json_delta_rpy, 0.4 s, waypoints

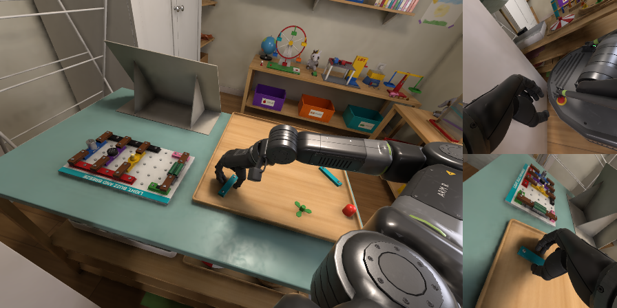R 386 -372 787, 0 0 -100, 96 27 0, 30, tips 15 25 125, 23 70 126, 6 70 126, -10 41 66, -21 39 60. L 23 255 439, 5 -16 -99, -84 53 -13, 31, tips 15 -23 124, 21 -70 126, 4 -70 125, -12 -71 122, -28 -73 109. Base. Head -45 34. Camera 152 -64 1244, 47 -59 -66, -69 -71 14

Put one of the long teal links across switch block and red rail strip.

{"right": {"position": {"x": 0.0, "y": -0.2, "z": -6.7}, "rotation": {"roll": 0.0, "pitch": -0.1, "yaw": 0.0}, "grip": 0.03, "thumb": {"thumb_x": 0.1, "thumb_y": 8.9, "thumb_z": 0.0}, "index": {"index_x": 0.0, "index_y": -10.1, "index_z": 0.1}, "middle": {"middle_x": 0.0, "middle_y": -9.8, "middle_z": 0.1}, "ring": {"ring_x": 0.0, "ring_y": 0.1, "ring_z": -0.4}, "little": {"little_x": 0.0, "little_y": 0.1, "little_z": -0.2}}, "left": {"position": {"x": -0.1, "y": 0.0, "z": 0.0}, "grip": 0.32, "thumb": {"thumb_x": 0.1, "thumb_y": 0.3, "thumb_z": 0.1}, "index": {"index_x": 0.0, "index_y": -0.2, "index_z": 0.0}, "middle": {"middle_x": 0.0, "middle_y": -0.3, "middle_z": 0.0}, "little": {"little_x": 0.2, "little_y": -0.5, "little_z": -0.1}}, "base": {"forward": 0.1, "left": 0.2, "turn_left": 0.0}}
